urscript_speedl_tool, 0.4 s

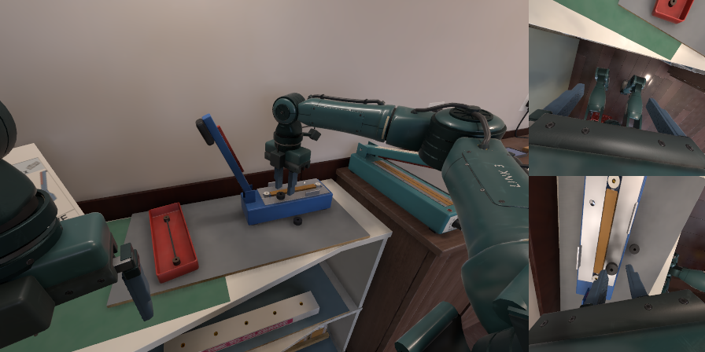R 55 334 512, -1 100 1, 70 1 -71, 32. L -183 248 113, 0 100 0, 87 0 49, 110. Base. Camera 451, 0 51 86, 100 0 0

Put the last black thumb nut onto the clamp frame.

speedl(in_tool([0.008, 0.068, 0.004, 0.02, 0.01, -1.97]), a=5) # right
rq_move(180) # right
speedl(in_tool([0.000, 0.000, 0.000, 0.00, 0.00, 0.00]), a=5) # left
rq_move(0) # left
set_base([0.000, 0.000, 0.000])
